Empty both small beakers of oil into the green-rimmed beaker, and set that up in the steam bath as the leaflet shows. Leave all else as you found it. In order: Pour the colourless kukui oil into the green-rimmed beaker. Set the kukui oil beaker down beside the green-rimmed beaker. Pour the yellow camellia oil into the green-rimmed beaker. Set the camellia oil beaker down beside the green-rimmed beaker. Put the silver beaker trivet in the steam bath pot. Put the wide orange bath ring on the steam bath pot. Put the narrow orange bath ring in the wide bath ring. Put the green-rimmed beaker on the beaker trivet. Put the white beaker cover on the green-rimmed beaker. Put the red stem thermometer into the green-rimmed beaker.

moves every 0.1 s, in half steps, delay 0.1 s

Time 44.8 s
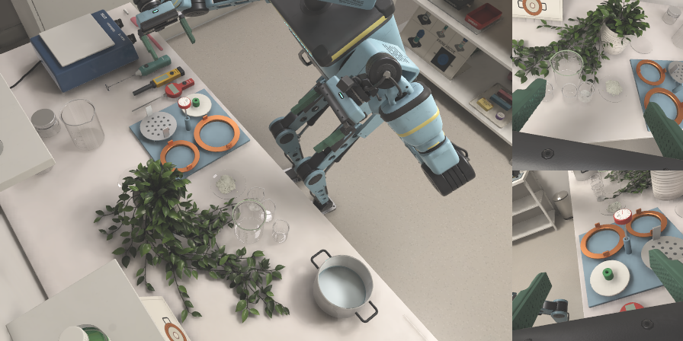C557 R447736507551544426416508447110e451762597 L532714419427560468460500592110e621732406

hold
R500494500 L500494500
R500478500e501476506 L502480502e504480502
R502460502e501454508 L502462502e506464503
R502448502498500502500e503444506 L502450500498500502500e513448507
R502448500e502446502 L502446500e517440511
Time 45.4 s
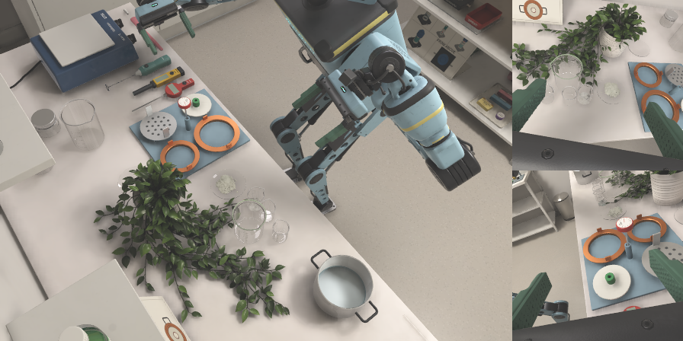C557 R447729507551544426416507447110e451757598 L533708419426560468460500592110e622727407

R500452500e504446502 L500454502e513446507
R500456500e506448503 L500458500e508448505
R498462500e506450505 L498458500e508452505
R498474500e508456505 L498470498e504462502
R498492498502500498500e508474505 L496490498502500498500e498482498
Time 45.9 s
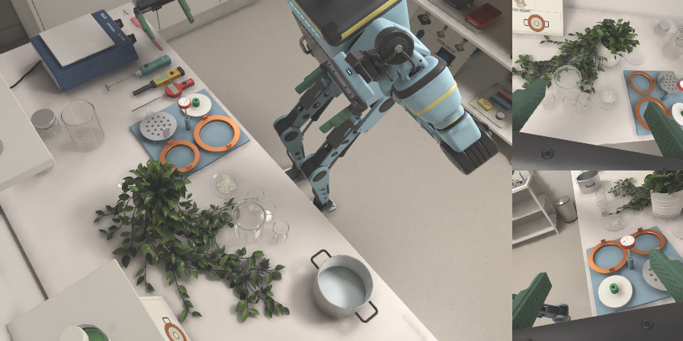C557 R447717507550544425416507447110e452742599 L533695420426560468460500592110e626712409

R498502498
hold
hold
hold
hold
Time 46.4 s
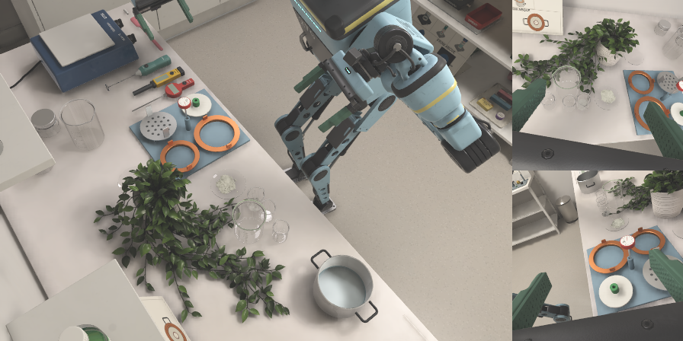C557 R447717507551544426416508447110e453739600 L532695419427560468460500592110e626710409

hold
L498498496500498502500
L494494495501496506500
L489490493501496510500
L485484489501494512500
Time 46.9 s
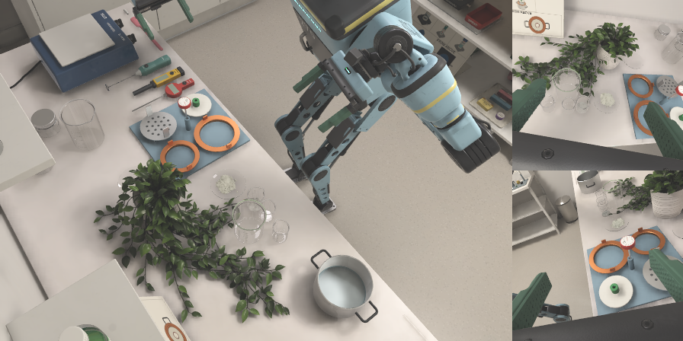C557 R447717507551544426416508447110e453739600 L531694419426558467459498591110e626710409

L483480485501492516500
L481476484502492520500
L478472480504492524500
L476468476502490528500
L474462476503490530500
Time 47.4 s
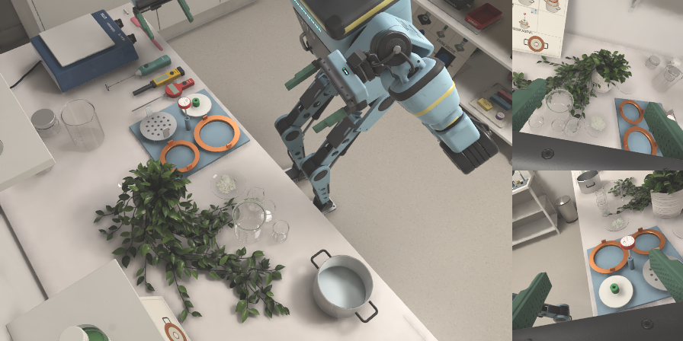C557 R447717507551544426416508447110e453739600 L526687414419545462453489588110e625711408

L474458476503490532500
L478454474501490536500
L478450476501492538500
Re500500500 L480446476501494540500e498510498
L484442477500494542500
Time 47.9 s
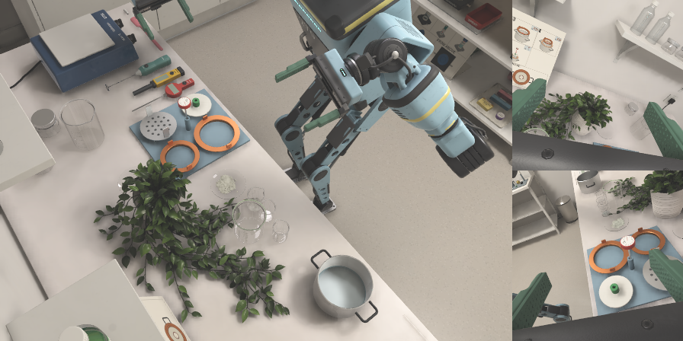C557 R447717507551544426416508447110e453739600 L520675407412518455452472583110e624713408

L488442479498496544500
L490438483496500545500
Re500500500 L493442487496504543500e496516498
L497444494494506543500e500518500
L502448500491508541500e498518500
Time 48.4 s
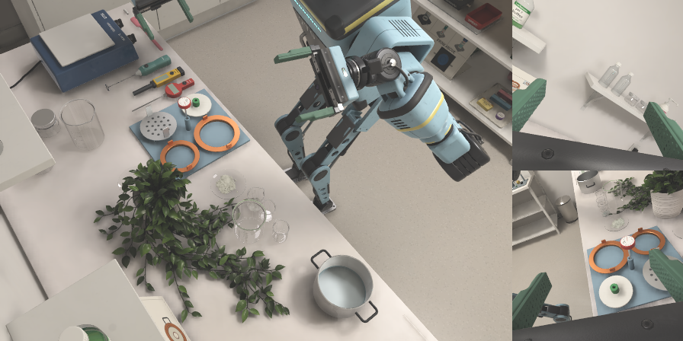C557 R447717507551544426416508447110e453739600 L517659402413480455466458584110e623717407

L505450508489512539500e496518500
L505458514487514535500e498520500
L506466520483516532500e496522500
L504476528480520526500e500520502
L503486532480522520500e500520502
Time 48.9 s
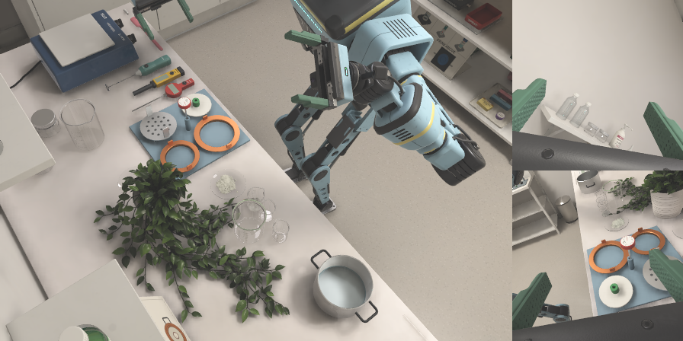C557 R447717507551544426416508447110e453739600 L518648405420448471492462592110e623722407

L501498536479522514500e502516504
L495512539477522508500e504518504
L491524541476522500500e504520504
L487540539477522494500e508520505
L485550535477520488500
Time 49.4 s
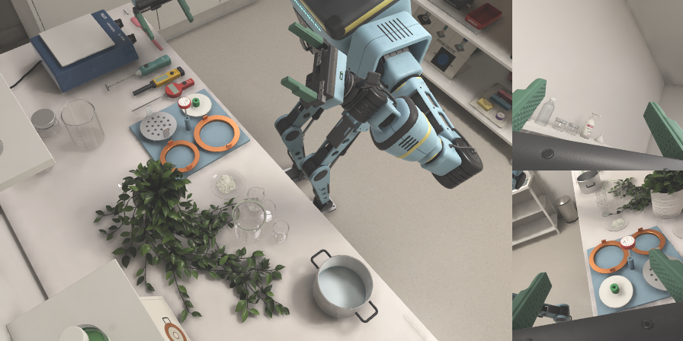C557 R447717507551544426416508447110e453739600 L517651416420439500514482597110e624727408

L480564530478516480500
L480576522480514476500e511518507
L477584516481512471500e506518505
L476592506483508465500e506514505
L478598498485502463500e511510507
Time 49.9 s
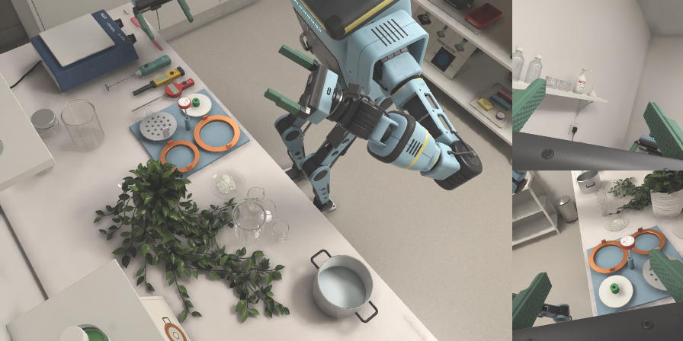C557 R447717507551544426416508447110e453739600 L511671422411461521525495597110e626732410

L483602487487498461500e513510509
L486606477490496459500e513510509
L491606467492490457500e509510507
L495604462494486458500e511508507
L502602456496484458500e511504507
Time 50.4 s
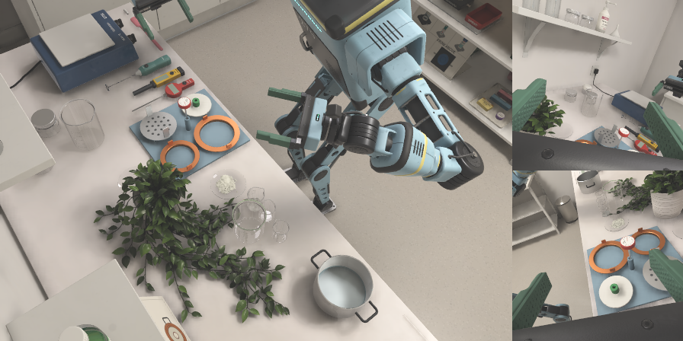C557 R447717507551544426416508447110e453739600 L507699416402499519519495598110e629735412

L510596451497482460500e515506509
L515592446497478462500e509504507
L519584446497476466500e509504507
L523576446499476468500e511504507
L526568448499476470500
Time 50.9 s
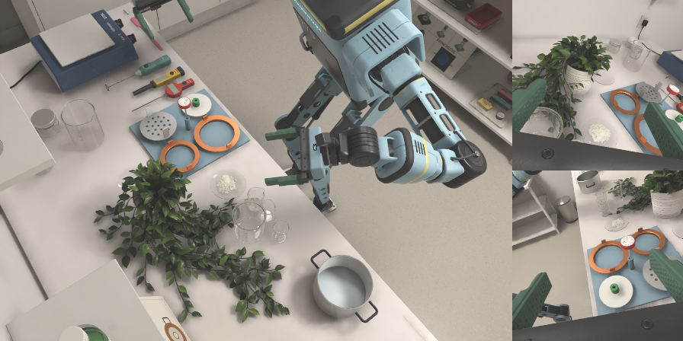C557 R447717507551544426416508447110e453739600 L511724403406533500498494600110e632737415

L528560449500476474500
L530554453500476476500
L528546457498478480500
L527538464498480482500
L527532468499482484500
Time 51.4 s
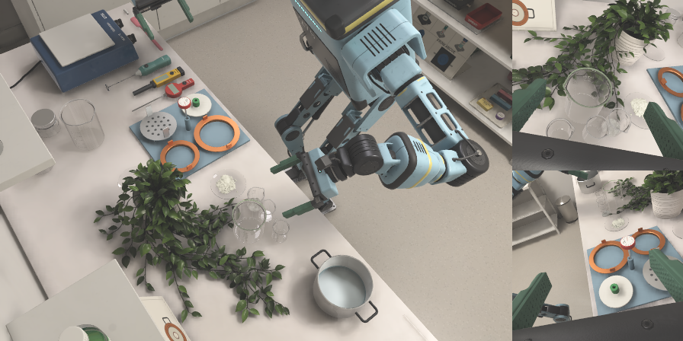C557 R447717507551544426416508447110e454739600 L519739390417553481475496597110e635738416

L524524472499484488500
L518520478499488492500
L513514485499490494500
L509510489500494496500
hold
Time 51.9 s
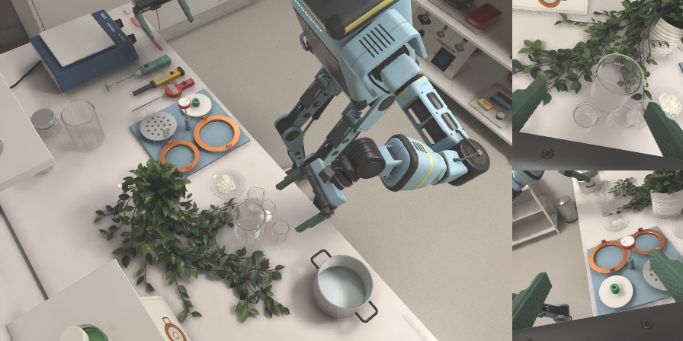C557 R447717507551544426416508447110e454739600 L525745384425560471463500593110e636739417

hold
hold
L498512500500498498460
L498526500500496498460
L498538498500496500460
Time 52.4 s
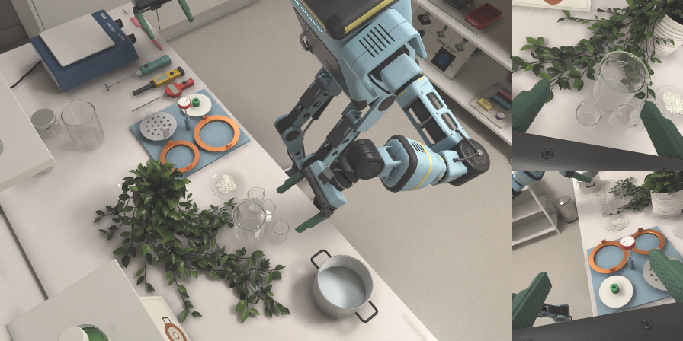C557 R447717507551544426416508447110e453739600 L525747383427561470462500592095e636739417

L496544498500498500467
L496546498500498500500
L496548498500496500500e508504505
L498548498500496500500e504502504
L496546498500496500500e502504502
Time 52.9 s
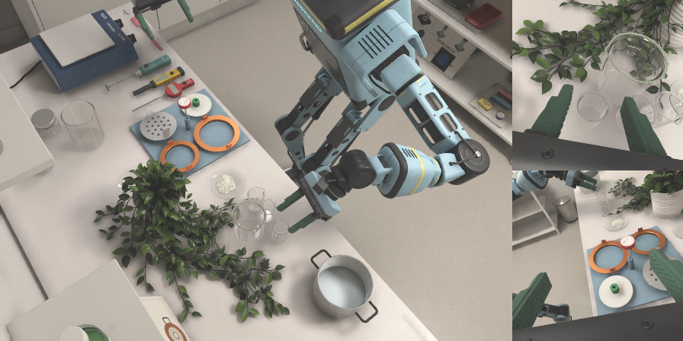C557 R447717507551544426416508447110e453739600 L524760383428561467459500591054e637741419

L494540497
L492536495500498500500
L490532495
L490528495
L490522495
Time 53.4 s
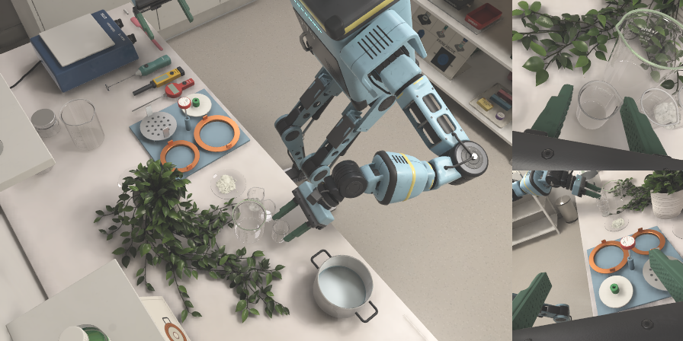C557 R447717507551544426416508447110e453739600 L522770382428561466457500590054e636741418

L492516497
L496510498
hold
hold
hold
L500500500500500500460
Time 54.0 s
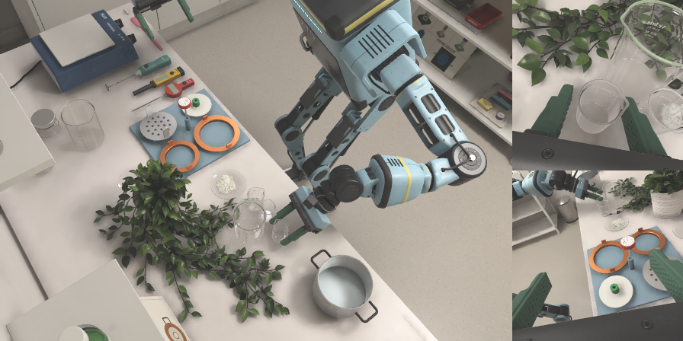C557 R447717507551544426416508447110e453739600 L520773381428561466457500590054e635741417

L500500500500500500460
L500500500500500500460
L500500500500500500490
L502492502500500500490
L504478504500500500490
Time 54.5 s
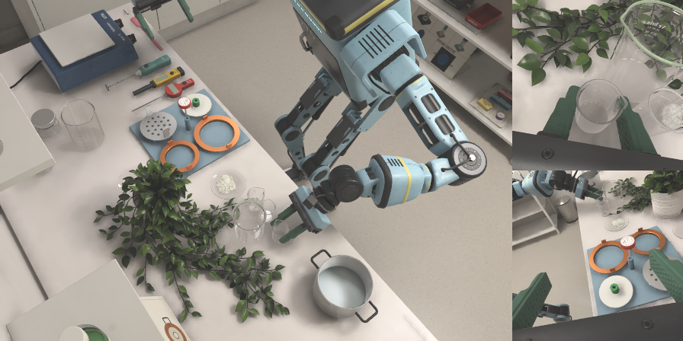C557 R447717507551544426416508447110e453739600 L521773381428561466457501590041e635741417

L506464503
L506450503500502498500
L500440504497506494500
L492432501495510492500
L482432498493514489500
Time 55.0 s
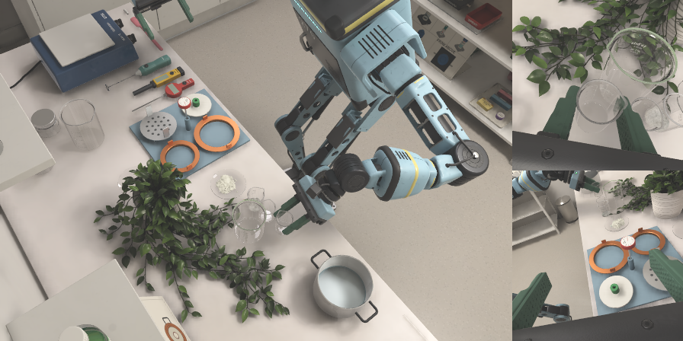C557 R447717507551544426416508447110e453739600 L521760382429562467460503592041e635739417

L471436492491518485500
L463450489490520483500
L459464489490520483500
L463480489491518485500
L469492491493516487500
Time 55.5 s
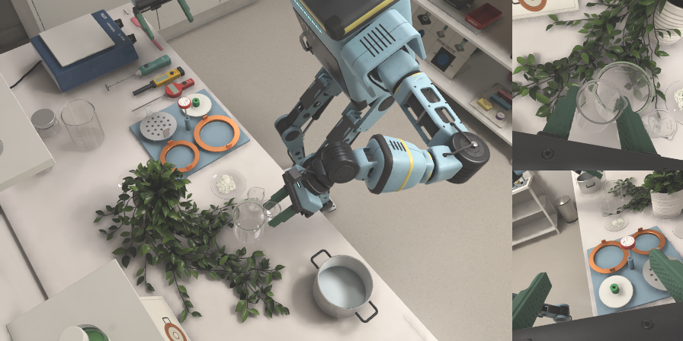C557 R447717507551544426416508447110e453739600 L512746379434570474478515596041e625721408

L479498494495512490500
L490500499
L498500500
hold
hold
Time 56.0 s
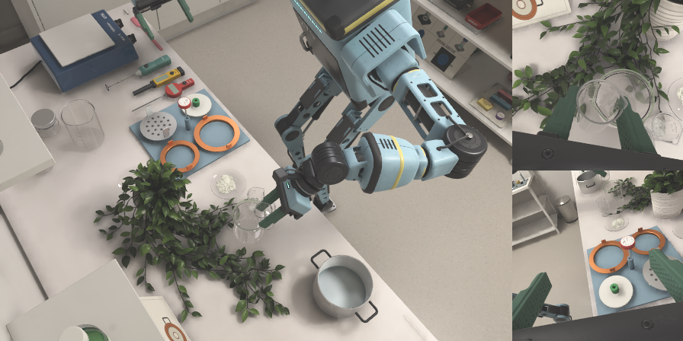C557 R447717507551544426416508447110e453739600 L509746378436573476485519597041e619712406

hold
hold
Le500492502
hold
Re500500500 Le500484502
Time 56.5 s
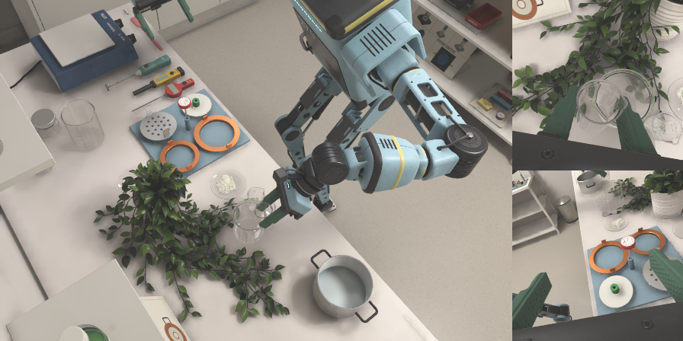C557 R447716507551544426416508447110e453739600 L509746378436573476485519597041e620711406

hold
Le500478504
hold
L500498500e500472504
L500502500500502498500e496464504
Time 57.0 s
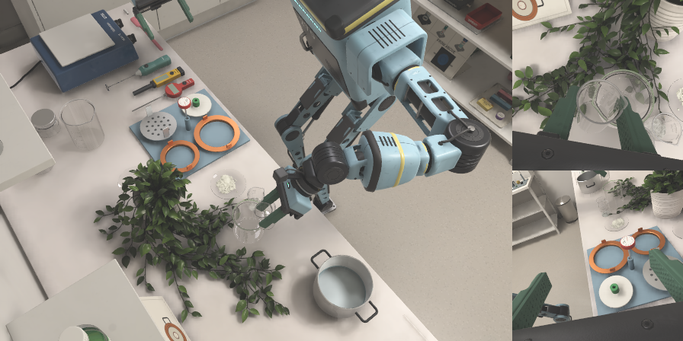C557 R447717507551544426416508447110e453739600 L509746378436573476485519597041e620707407

L498500498496506496500e494464504
L498502498491512491500
L496500496487518487500
L494500495485524485500
L492502495485526485500
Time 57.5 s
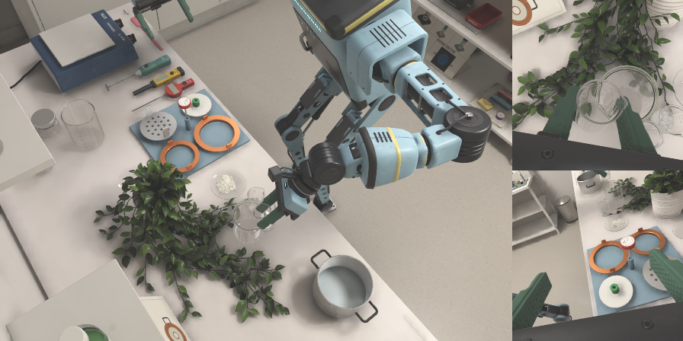C557 R447717507551544426416508447110e453739600 L508746378439576478498527596041e617697407

L492502497483528483500
L492500495481528486500
L492500495481528488500
L492502497481528490500
L490502499481530490500
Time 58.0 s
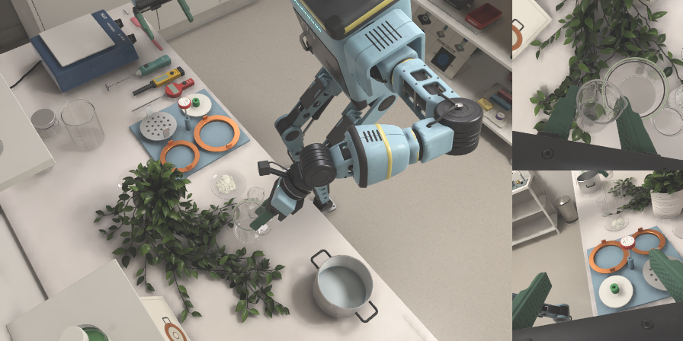C557 R447717507551544426416508447110e453739600 L506746376445581480527541587041e610691407

L490500499481530490500
L490502499481528492500
L490502499481528494500
L490502499479530494500
L490504499478530496500
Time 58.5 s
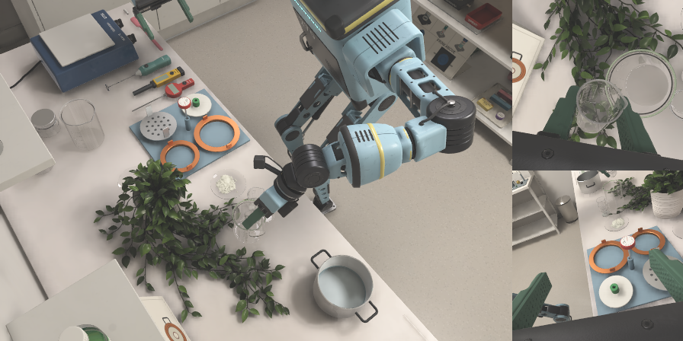C557 R447717507551544426416508447110e453739600 L503747376446582480553551568041e606689407

L490502501478530498500
L490504501478528498500
L490504501478528498500
L490504503478528500500
L492504503478528502500
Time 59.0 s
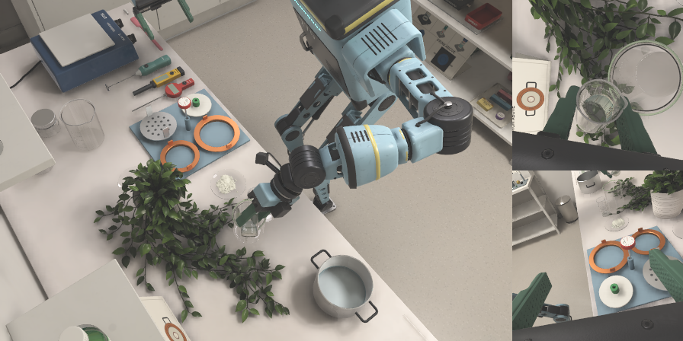C557 R447717507551544426416508447110e453739600 L500748376443579478570561538041e605689407

L492506503476526502500
L492506505474526504500
L493504507474524506500
L495502506474522506500
L494502504473522508500
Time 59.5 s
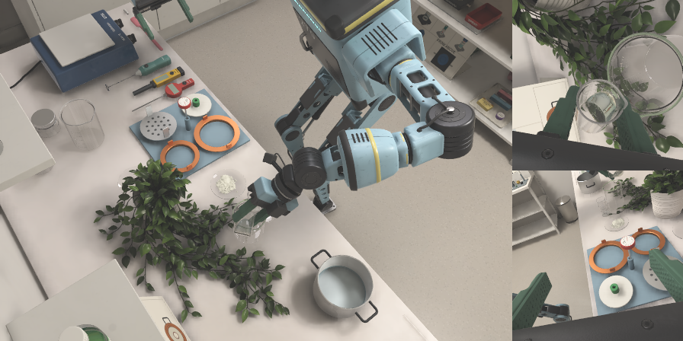C557 R447717507551544426416508447110e453739600 L498749377435572475573568505041e607692406

L495502506473522508500
L497500506473520510500
L497498506471518513500
L499498508471516515500
L499496508471516517500
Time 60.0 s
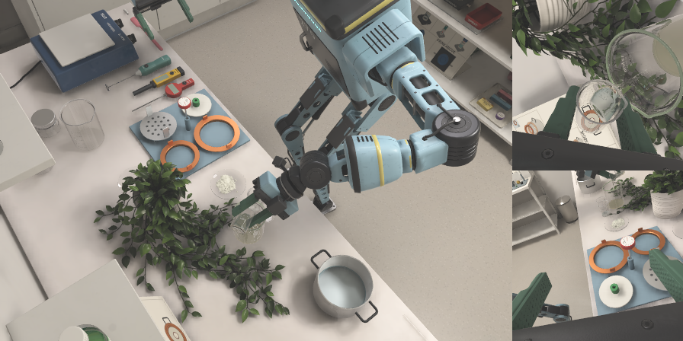C557 R447717507551544426416508447110e453739600 L497750379424558471565571472041e612699406

L501496508469514517500
L501498510469512517500
L503498510471510519500
L505498508471508519500
L510496499479504514500
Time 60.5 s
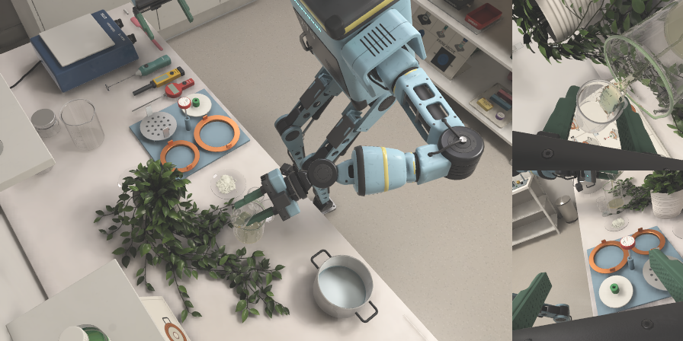C557 R447717507551544426416508447110e453739600 L497749381413537467549568446041e620713406

L510496495489502507500
L504498500492502505500e508514503
Re500500498 L495500506494502504500e502532502
L491502511494502504500
L489498513494504504500
